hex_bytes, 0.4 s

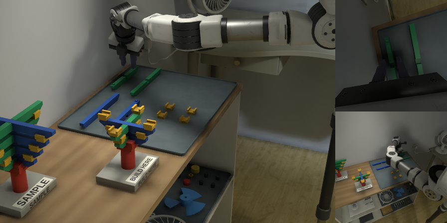R -132 746 1809, 3 92 40, 92 13 -37, 28. Base. Camera 814, 0 46 89, 100 -1 0

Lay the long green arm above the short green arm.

7F78018B47FC805821BE7800800800
